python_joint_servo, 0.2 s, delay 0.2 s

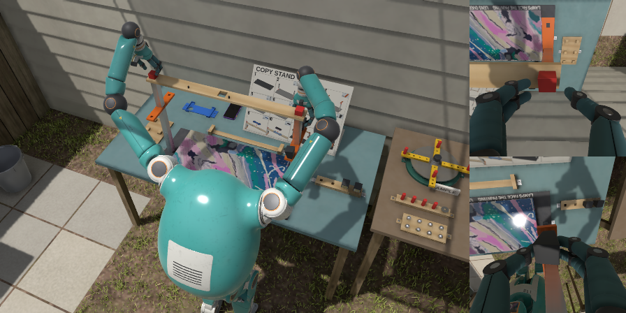R joints 139 53 -106 65 125 -100 128, 558 -186 1098, -12 -5 -99, -3 -100 6, 25, tips 0 -22 144, 12 20 146, -12 21 146. L joints 151 91 -90 62 -79 115 90, 473 503 1270, 26 -1 -96, 6 100 0, 52, tips 0 35 146, 12 -35 147, -12 -34 147. Torso joints 424. Base. Camera -724 -465 2346, 59 29 -75, 39 -92 -4
right.servo_j([2.429, 0.922, -1.845, 1.140, 2.188, -1.737, 2.239])
right.gripper.move(0.025)
right.move_thumb(0.000, -0.022, 0.144)
right.move_index(0.012, 0.020, 0.146)
right.move_middle(-0.012, 0.021, 0.146)
left.servo_j([2.636, 1.593, -1.579, 1.074, -1.387, 2.007, 1.571])
left.gripper.move(0.052)
left.move_thumb(0.000, 0.035, 0.146)
left.move_index(0.012, -0.035, 0.147)
left.move_middle(-0.012, -0.034, 0.147)
torso.move(0.424)
base.move(0.000, 0.000, 0.000)

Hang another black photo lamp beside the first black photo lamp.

right.servo_j([2.411, 0.932, -1.843, 1.172, 2.179, -1.710, 2.251])
right.gripper.move(0.011)
right.move_thumb(0.000, 0.003, 0.133)
right.move_index(0.012, -0.002, 0.137)
right.move_middle(-0.012, 0.000, 0.138)
left.gripper.move(0.053)
left.move_thumb(0.000, 0.036, 0.146)
